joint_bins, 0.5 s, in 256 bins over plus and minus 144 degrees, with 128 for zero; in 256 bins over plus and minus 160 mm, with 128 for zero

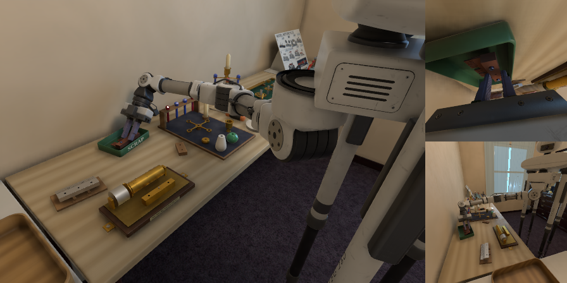R joints 58 78 -85 50 120 -88 86, 824 -220 837, 9 67 -74, -99 12 0, 22. Torso joints 627. Base. Camera 277 458 1348, 25 -81 -54, -95 -32 5

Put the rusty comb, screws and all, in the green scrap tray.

128 127 128 127 128 128 127 83 128 128 128 128
